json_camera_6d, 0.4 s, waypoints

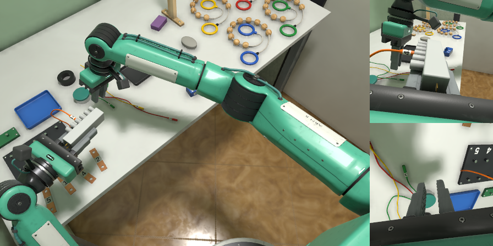R -262 -82 830, -31 56 77, -53 57 -63, 18. L -238 16 664, 52 -67 54, 83 54 -13, 25. Camera 781, -1 -51 -86
{"right": {"position": [-0.262, -0.082, 0.830], "rotation": [0.788, 0.603, -0.122, -0.533, 0.569, -0.626], "gripper": 0.018}, "left": {"position": [-0.238, 0.016, 0.664], "rotation": [0.202, -0.516, -0.833, 0.832, 0.539, -0.131], "gripper": 0.025}}

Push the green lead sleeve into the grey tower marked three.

{"right": {"position": [-0.265, -0.082, 0.918], "rotation": [0.764, 0.640, -0.082, -0.610, 0.675, -0.414], "gripper": 0.018}, "left": {"position": [-0.238, 0.016, 0.663], "rotation": [0.202, -0.515, -0.833, 0.832, 0.539, -0.131], "gripper": 0.001}}
